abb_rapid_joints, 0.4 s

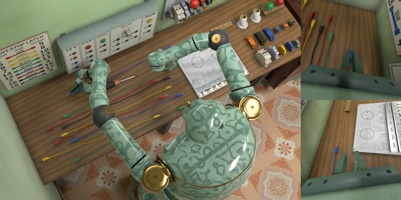R joints 115 19 -125 96 -138 120 -66, 521 -237 889, 9 -67 -74, -99 -14 1, 27. L joints 103 7 -128 51 -132 102 -87, 663 257 853, 15 65 -74, 97 -23 0, 11. Torso joints 255. Base. Camera 17 493 2606, 21 -27 -94, -60 -79 10
T_ROB_R: MoveAbsJ [114.8,19.2,-125.2,95.9,-138.0,120.0,-65.7], vmax, fine, tool0;
T_ROB_R: g_MoveTo 26.8;
T_ROB_L: MoveAbsJ [103.2,6.9,-128.0,50.6,-132.2,101.5,-86.8], vmax, fine, tool0;
T_ROB_L: g_MoveTo 10.7;
Set_torso [255.1];
Set_base [0.0,0.0,0.0];

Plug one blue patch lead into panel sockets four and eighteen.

T_ROB_R: MoveAbsJ [107.7,15.4,-125.3,78.3,-138.9,113.3,-72.3], vmax, fine, tool0;
T_ROB_L: MoveAbsJ [105.4,9.9,-128.4,53.2,-132.0,101.3,-87.8], vmax, fine, tool0;
T_ROB_L: g_MoveTo 0.0;
Set_base [-0.1,0.0,0.0];
